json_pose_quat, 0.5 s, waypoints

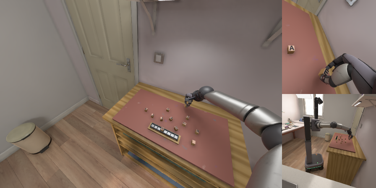R 620 -321 942, -3 2 -100, 100 -1 -3, 9, tips 13 23 104, 13 52 105, 5 37 57, -8 35 51. Base. Head 0 40. Camera 136 -3 1442, 76 0 -64, 0 -100 0
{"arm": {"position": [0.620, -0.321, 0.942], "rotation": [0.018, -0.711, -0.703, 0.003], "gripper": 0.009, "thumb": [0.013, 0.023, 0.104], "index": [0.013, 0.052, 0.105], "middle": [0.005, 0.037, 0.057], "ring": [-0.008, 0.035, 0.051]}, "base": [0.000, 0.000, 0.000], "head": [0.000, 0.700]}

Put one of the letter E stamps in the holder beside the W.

{"arm": {"position": [0.561, -0.242, 0.943], "rotation": [0.050, -0.303, -0.951, 0.029], "gripper": 0.000, "thumb": [0.013, 0.028, 0.103], "index": [0.013, 0.049, 0.104]}, "head": [0.001, 0.700]}
